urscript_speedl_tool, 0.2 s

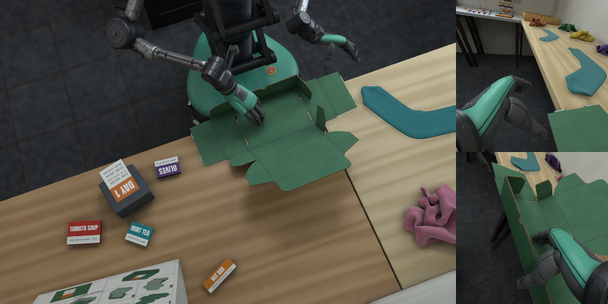R -19 1358 651, -7 100 3, 89 7 -45, 96, tips 16 -8 123, 21 104 125, 4 107 125, -13 107 122, -28 104 102. L 313 1390 818, 30 72 -63, -89 -2 -45, 96, tips 15 12 123, 21 -106 124, 4 -106 125, -12 -107 122, -28 -104 102. Base. Camera 2180, -5 94 35, 100 5 0

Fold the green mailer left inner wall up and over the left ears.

speedl(in_tool([0.000, 0.000, 0.000, 0.00, 0.00, 0.00]), a=5) # right
rq_move(32) # right
set_thumb([0.000, 0.000, 0.000]) # right
set_index([0.000, 0.000, 0.000]) # right
set_middle([0.000, 0.000, 0.000]) # right
set_ring([0.000, 0.000, 0.000]) # right
set_little([0.000, 0.000, 0.000]) # right
speedl(in_tool([0.144, 0.019, -0.029, -0.26, -0.01, 0.26]), a=5) # left
rq_move(0) # left
set_thumb([0.000, 0.000, 0.000]) # left
set_index([0.000, 0.000, 0.000]) # left
set_middle([0.000, 0.000, 0.000]) # left
set_ring([0.000, 0.000, 0.000]) # left
set_little([0.000, 0.000, 0.000]) # left
set_base([0.000, 0.000, 0.00])
